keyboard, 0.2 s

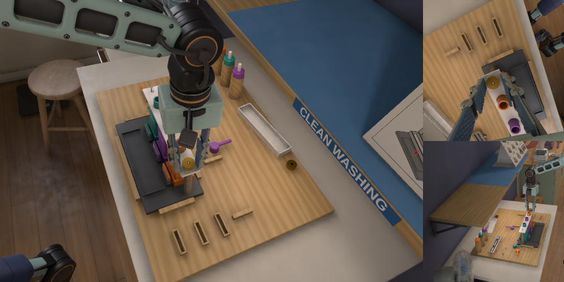R -7 514 360, 0 100 0, -96 0 -26, 34. Base. Camera 671, 6 78 62, 100 -8 0

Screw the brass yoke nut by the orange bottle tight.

> q25
